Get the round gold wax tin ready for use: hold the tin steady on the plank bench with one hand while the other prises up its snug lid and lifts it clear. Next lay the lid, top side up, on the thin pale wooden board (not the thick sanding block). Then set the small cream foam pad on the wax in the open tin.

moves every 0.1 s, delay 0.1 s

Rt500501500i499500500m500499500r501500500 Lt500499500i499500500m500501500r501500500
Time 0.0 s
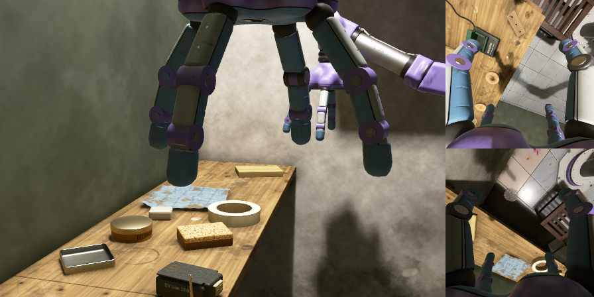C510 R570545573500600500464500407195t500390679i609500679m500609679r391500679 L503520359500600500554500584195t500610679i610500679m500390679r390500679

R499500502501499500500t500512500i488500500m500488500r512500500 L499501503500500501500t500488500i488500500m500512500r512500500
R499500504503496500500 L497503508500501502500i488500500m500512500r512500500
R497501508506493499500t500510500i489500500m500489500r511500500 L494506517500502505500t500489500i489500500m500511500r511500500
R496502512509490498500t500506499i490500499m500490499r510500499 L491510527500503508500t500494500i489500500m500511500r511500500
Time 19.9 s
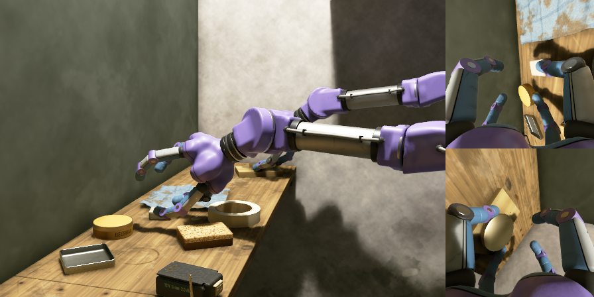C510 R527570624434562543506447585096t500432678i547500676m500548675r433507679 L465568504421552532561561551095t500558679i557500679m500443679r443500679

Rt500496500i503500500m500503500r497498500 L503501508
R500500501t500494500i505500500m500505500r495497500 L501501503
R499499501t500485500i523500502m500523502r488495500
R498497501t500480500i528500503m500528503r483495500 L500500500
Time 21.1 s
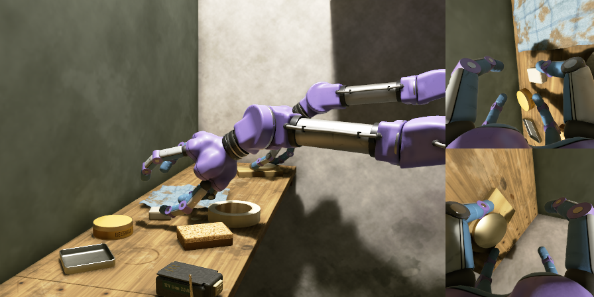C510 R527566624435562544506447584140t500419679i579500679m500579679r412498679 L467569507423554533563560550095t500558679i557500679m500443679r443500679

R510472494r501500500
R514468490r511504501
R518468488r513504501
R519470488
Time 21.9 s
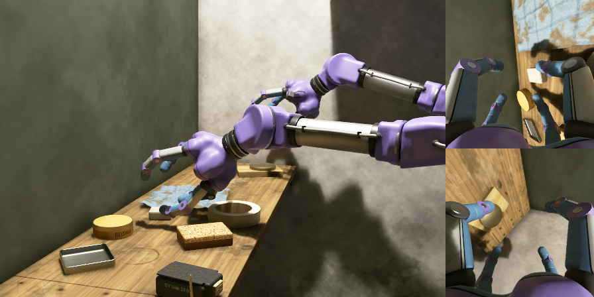C510 R538546617434562543506447585140t500420679i579500679m500579679r420500679 L467569507423554533563560550095t500558679i557500679m500443679r443500679

R500499501
hold
hold
hold
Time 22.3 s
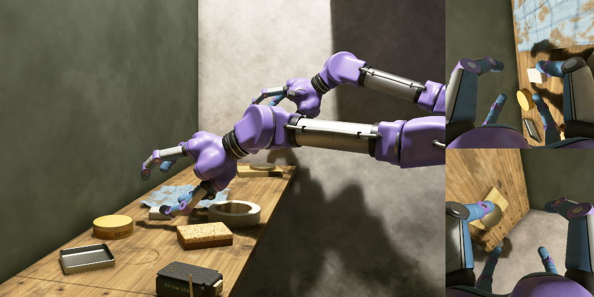C510 R538545617434562543506447585140t500420679i579500679m500579679r420500679 L467569507423554533563560550095t500558679i557500679m500443679r443500679

R500500500 L498502501
L494504503
L490507504
L487509505
L487510505
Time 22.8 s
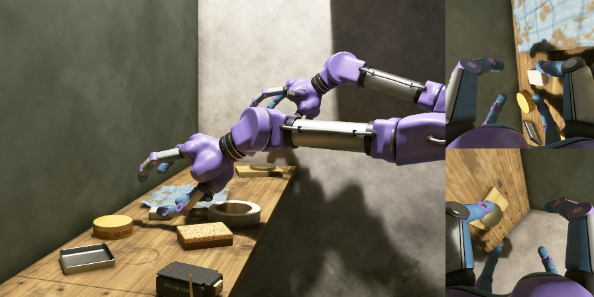C510 R538545617434562543506447585140t500420679i579500679m500579679r420500679 L465571508423554533563560550095t500558679i557500679m500443679r443500679

L489509504
L493507503
L496504501t500494500i494500500m500506500r505500500
L499503501t500488500i488500500m500512500r511500500
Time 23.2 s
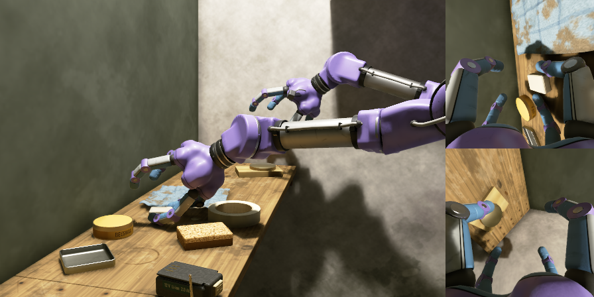C510 R538545617434562543506447585140t500420679i579500679m500579679r420500679 L460574510423554533563560550095t500558679i557500679m500443679r443500679

L501504499t500488500i488500500m500512500r511500500
L502503500t500488500i488500500m500512500r512500500
L502502499t500488500i488500500m500512500r512500500
L502503500t500490500i490500500m500507500r511500500
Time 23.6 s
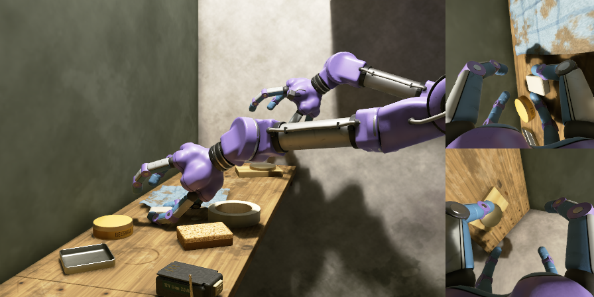C510 R538545617434562543506447585140t500420679i579500679m500579679r420500679 L460576510423554533563560550070t500545679i545500679m500455679r454500679

L502504499t500497499i495500498m500505498r505500498
Lt500494498i490500497m500510497r510500497
L502503499t500491496i488500495m500514495r513501495
L501503499t500491497
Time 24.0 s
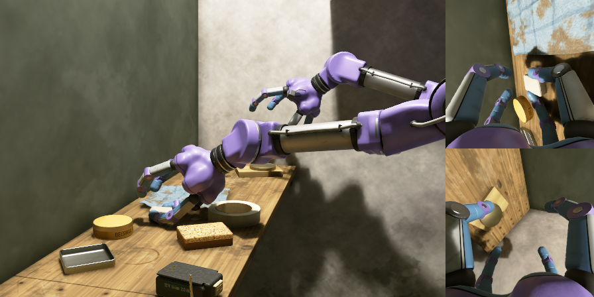C510 R538545617434562543506447585140t500420679i579500679m500579679r420500679 L461577510423554533563560550050t500536678i533500677m500466677r464499677

L502503499i494500498
L501502499i497500499
L502503500t500498500i499500501m500501501
L501502500i501500501m500499501r501502500
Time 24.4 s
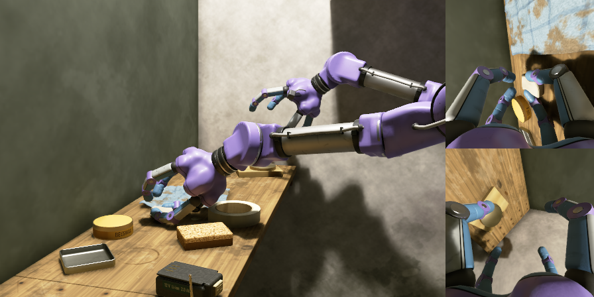C510 R538545617434562543506447585140t500420679i579500679m500579679r420500679 L462578509423554533563560550035t500530676i525500674m500475674r472498675

Lt500500501i502500502m500498502r500502501
Li503500502m500497502r498502502
Lt500501501i504500502m500496502r498502501
Lm500496502r498502501
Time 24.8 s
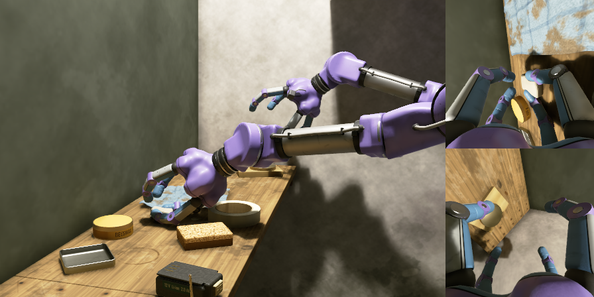C510 R538545617434562543506447585140t500420679i579500679m500579679r420500679 L462578509423554533563560550038t500531677i528500676m500473676r469498677

Li503500502
Li503500501m500497501
L500498500t500501501r499502501
L500493500m500498501
L499486499
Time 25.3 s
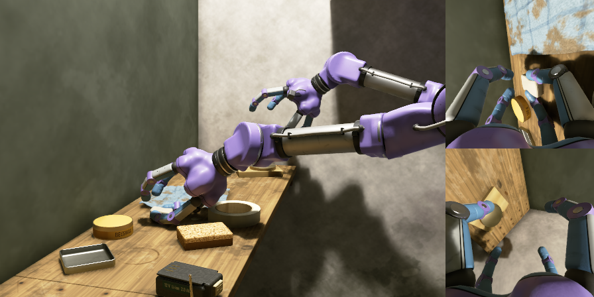C510 R538545617434562543506447585140t500420679i579500679m500579679r420500679 L462578509423554533563560550043t500532678i531500678m500469678r467498679

L496479496i501500501
L489478488
L481482478
L474488469
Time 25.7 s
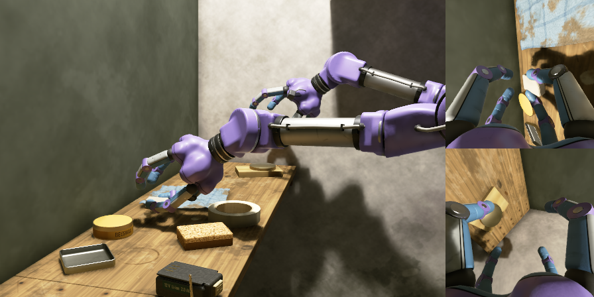C510 R538545617434562543506447585140t500420679i579500679m500579679r420500679 L459570506423555533563560550045t500533679i532500679m500468678r466498679

L468492463
L468496463
L471498466
L478498474
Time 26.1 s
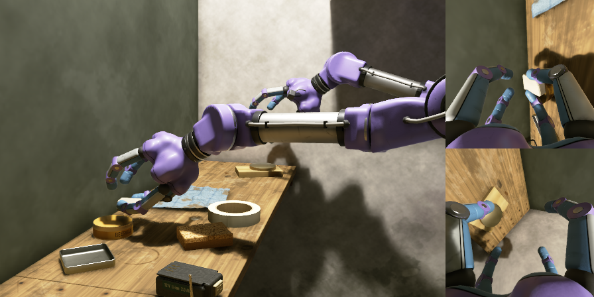C510 R538545617434562543506447585140t500420679i579500679m500579679r420500679 L444567490423554533563560550045t500533679i532500679m500468678r466498679

L486498482
L493499491
L498500497
hold
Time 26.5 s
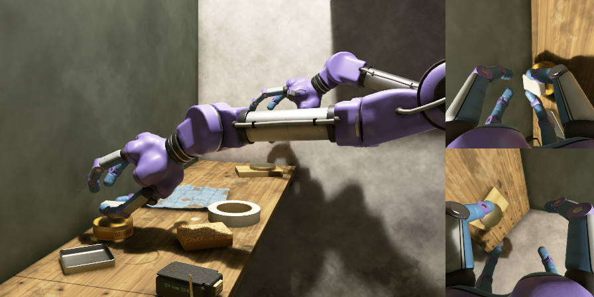C510 R538545617434562543506447585140t500420679i579500679m500579679r420500679 L440567485423554533563559550045t500533679i532500679m500468678r466498679

hold
L499502501
L499505501
L499508501
L499509501
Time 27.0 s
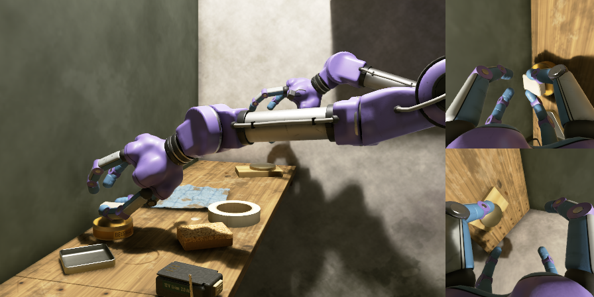C510 R538545617434562543506447585140t500420679i579500679m500579679r420500679 L440568485423554533563560550045t500533679i532500679m500468678r466498679

L499507501
L499503500
L500501500
hold
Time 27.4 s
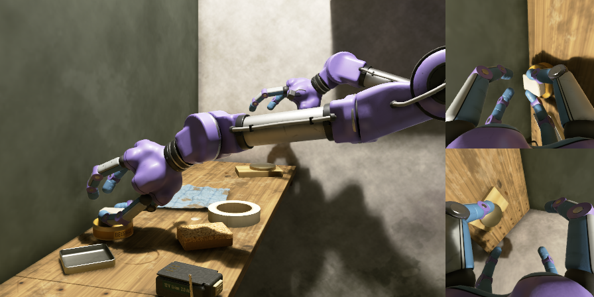C510 R538545617434562543506447585140t500420679i579500679m500579679r420500679 L440570485423554533563560550045t500533679i532500679m500468678r466498679

L500499500t500503500i503500500m500496500r498502500
L499498501t500509500i510500500m500489500r492502500
L498497501t500513500i514500500m500485500r488502500
Lt500511499i512500500r489501499
L499498500t500507499r492501499
